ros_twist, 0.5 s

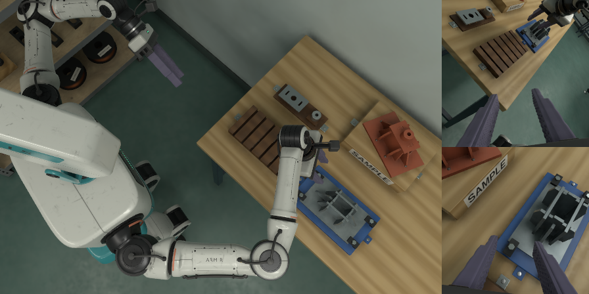R 602 -345 110, 31 -41 -86, -80 -60 0, 57. L 400 121 226, 19 -78 -60, -42 -62 66, 53. Base. Camera 225 -338 1155, 16 22 -96, 81 -59 0

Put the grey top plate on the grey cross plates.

right_twist: {linear: {x: 0.059, y: 0.160, z: -0.019}, angular: {x: -0.01, y: -0.01, z: 0.71}}
right_gripper: {position: 0.076}
left_twist: {linear: {x: 0.000, y: 0.000, z: 0.000}, angular: {x: 0.00, y: 0.00, z: 0.00}}
left_gripper: {position: 0.053}
cmd_vel: {linear: {x: 0.000, y: 0.000}, angular: {z: 0.000}}
